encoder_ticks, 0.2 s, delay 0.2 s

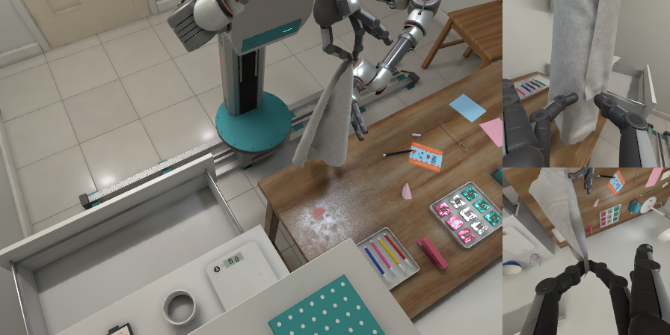R joints 128 23 -74 77 96 -97 -19, 639 -125 1302, 55 21 -81, 10 94 31, 0, tips 0 -7 144, 23 83 143, 0 5 149, -23 78 145. L joints 99 34 -119 106 -55 -20 -120, 598 -56 949, 51 -85 -14, -86 -51 0, 23, tips 0 21 145, 23 -102 129, 0 -20 146, -23 -101 131. Torso joints 528. Base. Camera 1056 -612 1857, -43 24 -87, 48 88 1
3500,2309,1203,2928,3145,939,1836,0,0,-7,144,23,83,143,0,5,149,-23,78,145,3180,2435,697,3257,1419,1824,679,23,0,21,145,23,-102,129,0,-20,146,-23,-101,131,528,0,0,2048

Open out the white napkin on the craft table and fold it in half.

3500,2309,1203,2928,3145,939,1836,0,0,26,120,23,88,140,0,-47,99,-23,78,145,3187,2392,684,3239,1454,1801,667,24,0,21,145,23,-102,129,0,-20,146,-23,-103,129,528,0,0,2048
